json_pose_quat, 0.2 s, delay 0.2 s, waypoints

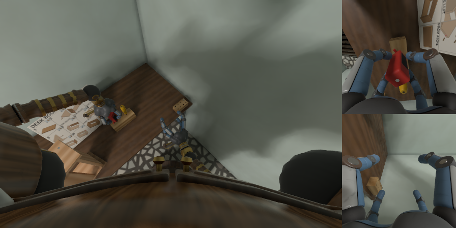R 474 12 169, 90 44 -1, 31 -64 71, 144, tips 0 -82 179, 81 0 179, 0 82 179, -82 1 179. L 493 416 176, 0 0 -100, 15 99 0, 60, tips 0 40 179, 39 0 179, 0 -39 179, -40 0 179. Base. Camera 94 4 1075, 42 1 -91, 2 -100 0
{"right": {"position": [0.474, 0.012, 0.169], "rotation": [0.116, 0.578, 0.411, 0.696], "gripper": 0.144, "thumb": [0.000, -0.082, 0.179], "index": [0.081, 0.000, 0.179], "middle": [0.000, 0.082, 0.179], "ring": [-0.082, 0.001, 0.179]}, "left": {"position": [0.493, 0.416, 0.176], "rotation": [0.000, -0.074, -0.997, 0.000], "gripper": 0.060, "thumb": [0.000, 0.040, 0.179], "index": [0.039, 0.000, 0.179], "middle": [0.000, -0.039, 0.179], "ring": [-0.040, 0.000, 0.179]}, "base": [0.000, 0.000, 0.000]}

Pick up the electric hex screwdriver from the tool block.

{"right": {"rotation": [0.114, 0.573, 0.416, 0.697], "index": [0.082, 0.000, 0.179], "ring": [-0.082, 0.000, 0.179]}, "left": {"position": [0.492, 0.416, 0.177], "rotation": [0.001, -0.095, -0.995, -0.002], "gripper": 0.049, "thumb": [0.000, 0.034, 0.179], "index": [0.035, 0.000, 0.179], "middle": [0.000, -0.034, 0.179], "ring": [-0.034, 0.000, 0.179]}}
